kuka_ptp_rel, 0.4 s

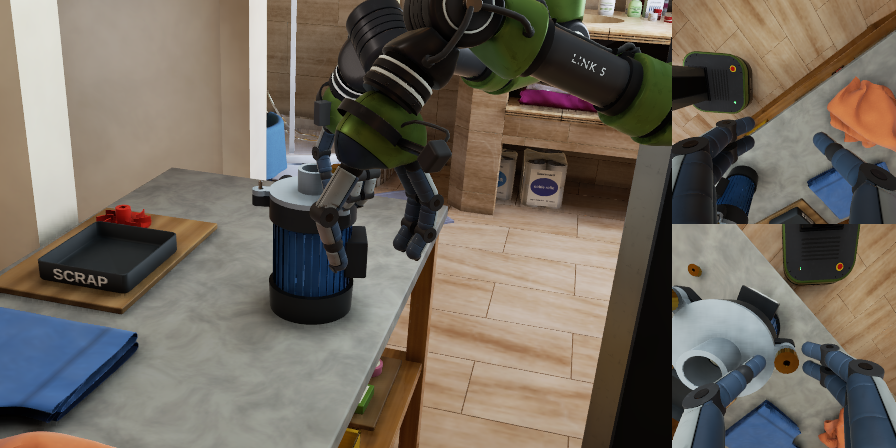R joints -8 -9 112 -42 -104 -95, 406 -247 217, 0 -1 -100, -5 100 -1, 39, tips 0 -29 146, 12 28 146, -12 27 147. L joints -23 11 101 -14 -75 -159, 556 47 280, 0 0 -100, 100 -2 0, 63, tips 0 41 145, 12 -40 147, -12 -40 147. Torso joints 830. Base. Camera 961 603 588, -50 -78 -38, -85 53 4

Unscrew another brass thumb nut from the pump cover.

R: PTP_REL {A1 -0.01, A2 -0.04, A3 0.05, A4 0.00, A5 -0.01, A6 0.01}
R: GRIP(21.2)
R: SET_thumb({thumb_x 0.0, thumb_y 6.3, thumb_z 0.0})
R: SET_index({index_x 0.0, index_y -6.2, index_z -0.2})
R: SET_middle({middle_x 0.0, middle_y -5.1, middle_z 0.0})
L: PTP_REL {A1 -0.01, A2 -0.03, A3 0.07, A4 -0.01, A5 -0.02, A6 0.00}
L: GRIP(64.0)
